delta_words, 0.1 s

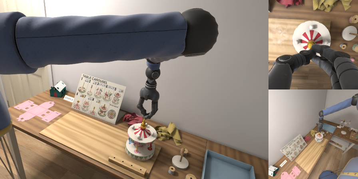R 130 602 881, 0 100 0, 90 0 -44, 0, tips 0 -4 174, 15 5 176, -15 5 176. Base. Camera 1645, 4 45 89, 100 -10 0

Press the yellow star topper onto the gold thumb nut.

R left 3 down 5 away 2t500496501i500503501m500504501 B500500500
